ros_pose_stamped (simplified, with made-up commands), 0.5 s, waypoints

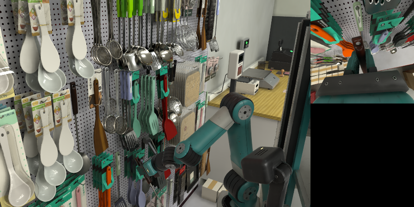R 625 -33 1038, 72 -33 -61, -37 -93 6, 20. Camera 296 912 1717, 26 -89 -36, -96 -28 0
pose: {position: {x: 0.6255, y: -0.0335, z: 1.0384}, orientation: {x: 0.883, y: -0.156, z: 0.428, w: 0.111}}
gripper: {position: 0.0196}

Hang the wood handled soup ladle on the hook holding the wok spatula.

pose: {position: {x: 0.6256, y: -0.0339, z: 1.1637}, orientation: {x: 0.885, y: -0.156, z: 0.425, w: 0.111}}
gripper: {position: 0.0000}
